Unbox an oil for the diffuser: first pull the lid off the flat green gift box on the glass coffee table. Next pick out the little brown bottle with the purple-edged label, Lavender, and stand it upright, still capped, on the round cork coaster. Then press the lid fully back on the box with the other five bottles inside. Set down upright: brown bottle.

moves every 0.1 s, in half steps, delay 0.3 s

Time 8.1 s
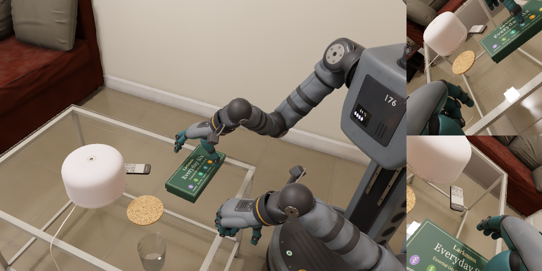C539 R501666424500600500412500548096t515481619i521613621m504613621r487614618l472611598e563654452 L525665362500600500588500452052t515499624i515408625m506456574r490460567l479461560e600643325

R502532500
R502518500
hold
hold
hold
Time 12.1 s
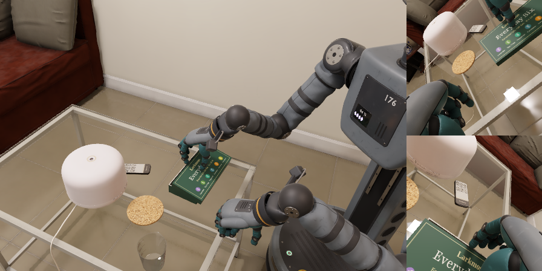C539 R501669423501600500412501548040t516527626i521577626m504587625r488594622l472592608e565654451 L525665362500600500588500452052t515499624i515408625m506456574r490460567l479461560e600643325

Rt500495500i500503500m500503500r500502500l500503499
Rt500491500i500508500m500508500r500508500l500507497
Rt500487499i500512499m500513500r500510500l500510495
Rt500484496i500516496m500516497r500516497l500510494
Rt500487495i500514495m500514496r500514496l500512492
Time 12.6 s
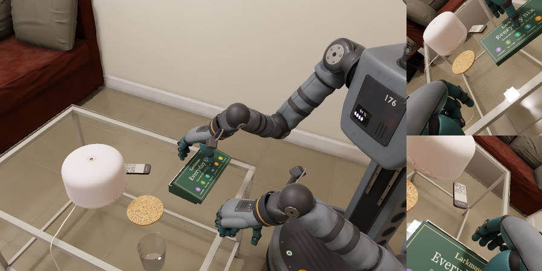C539 R501668423500600500412500548075t515502624i521592625m504592625r488593622l472593608e564654451 L525665362500600500588500452052t515499624i515408625m506456574r490460567l479461560e600643325

R500498502i500509496r500510496l499511493
hold
Rt500498499
R506500499500500502500l500501499
R513502493504500509500
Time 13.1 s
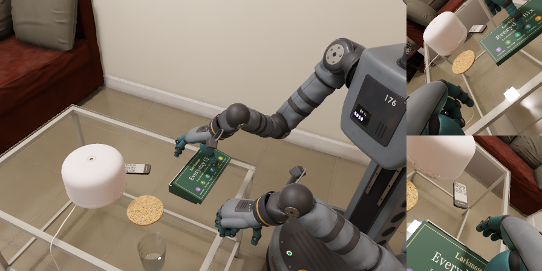C539 R501668423501600500412501548096t515483620i521612621m504612622r487612619l473607600e564654451 L525665362500600500588500452052t515499624i515408625m506456574r490460567l479461560e600643325

R522506488508498516500
R528510487511498520500
R528516487511500520500
R518524491508500516500
R508532498504498509500
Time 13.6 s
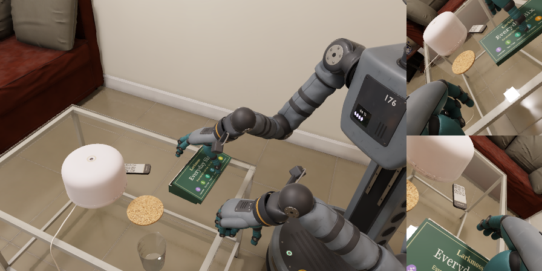C539 R503669422494600503412493548096t515481619i521613620m504613622r487614618l472611597e567656452 L525665362500600500588500452052t515499624i515408625m506456574r490460567l479461560e600643325

R500532502503500503500
R497526503
hold
hold
hold
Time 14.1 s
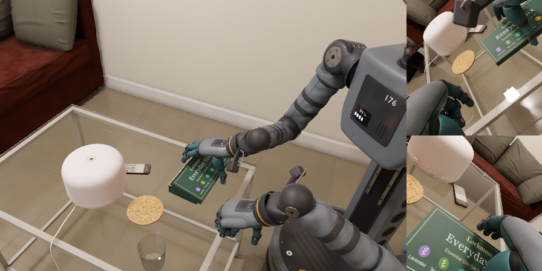C539 R506675421482598510414479546096t515481619i521613620m504613622r487614618l472611597e574659455 L525665362500600500588500452052t515499624i515408625m506456574r490460567l479461560e600643325

Rt500502501i500499501m500499501l500499501
R502500500t500507504i500493504m500493504r500494504l500493505
Rt500512505i500488505m500488503r500489504l500490507
Rt500512504i500486504m500487502r500488503l500491506
Rt500511502i500489502m500489501r500489501l500491505
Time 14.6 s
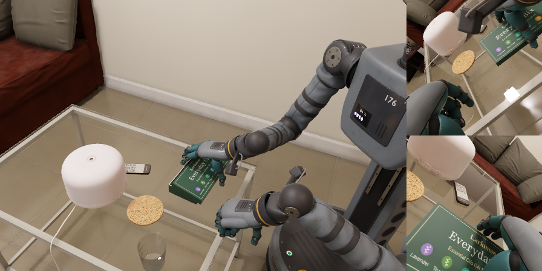C539 R506677421482598510414479546096t515481619i521613620m504613622r487614618l472611597e574659455 L525665362500600500588500452052t515499624i515408625m506456574r490460567l479461560e600643325

Rt500498500i500497501m500499501r500492500
Rt500510503i500494502m500498501r500498500
Rt500523504i500488503m500495501r500497501
Rt500533504i500484503m500492500r500497501
R500500502t500531503
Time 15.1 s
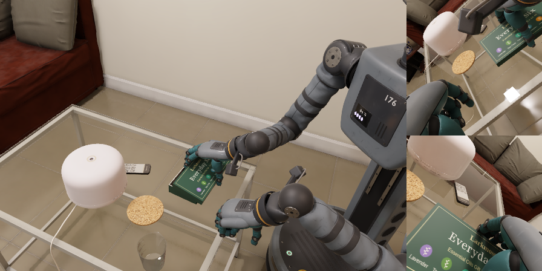C539 R506677421482598510414479546096t515489623i521601625m504600625r487600621l472597606e574659455 L525665362500600500588500452052t515499624i515408625m506456574r490460567l479461560e600643325

Rt500529503i499483502m500491500
hold
hold
Ri500485502
hold
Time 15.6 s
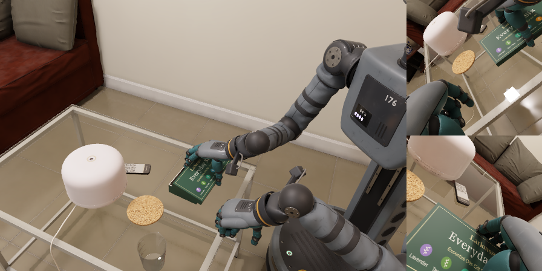C539 R506677421482598510414480546094t515491624i521601625m504600626r487600622l472596606e574659455 L525665362500600500588500452052t515499624i515408625m506456574r490460567l479461560e600643325

R502492500
R504484499
R502478500497500497500
R500476502496500493500
R497476503496500491500
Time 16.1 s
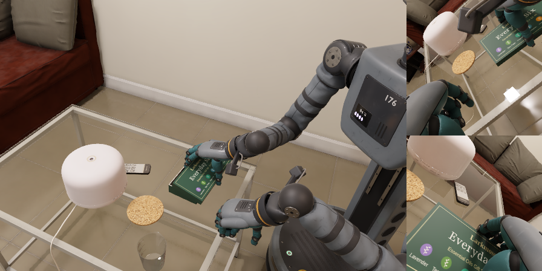C539 R506677421482598510414480546094t516491624i521600625m504600626r487600622l472596606e574659455 L525665362500600500588500452052t515499624i515408625m506456574r490460567l479461560e600643325

R495476503493500487500t498528503r501496501
R495476503492500485500
R495476503492500485500
R495480503493500487500
R495484503494500491500
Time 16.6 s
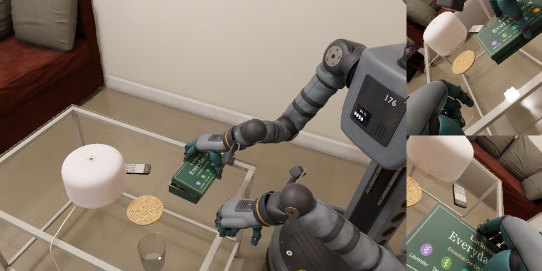C539 R505671421489599506413488547094t515491624i521600625m504600626r487600622l472596606e570657452 L525665362500600500588500452052t515499624i515408625m506456574r490460567l479461560e600643325

R499488502497500495500
hold
hold
R484502519
R465502540e484490527 L499498504
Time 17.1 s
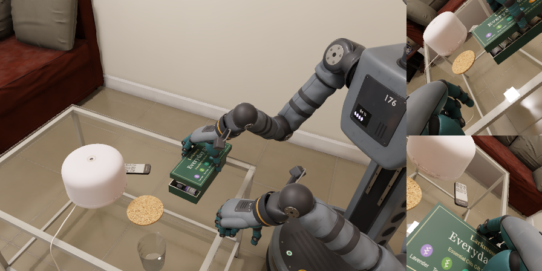C539 R504666422500600500412500547094t514491624i521600625m504600626r488601622l472596606e566655450 L525665362500600500588500452052t515499624i515408625m506456574r490460567l479461560e600643325

R451504558 L487494522500500498500
R441504567500500500500t501528503r500497501 L474490542497500497500
R436504572 L462484561497500495500
R436504574 L453480574496500493500e426468548
R438504574500502500500 L448480579494500493500e422454549
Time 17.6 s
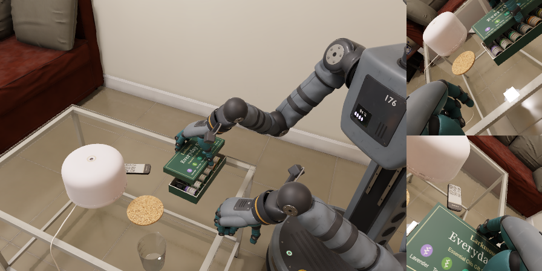C539 R497667429500600500412500547094t514491624i521600625m504600626r488601622l472596606e563653454 L523665364501600500588499452052t515499624i515408625m506456574r490460567l479461560e598643327

R438504572 L448480579494500493500e426452558
R436504572 L449478581496500493500
R438506572502500501500 L451478581496500493500e440442573
R445518566 L451480581497500495500e443424568
R454532553 L451484576497500495500e450414571
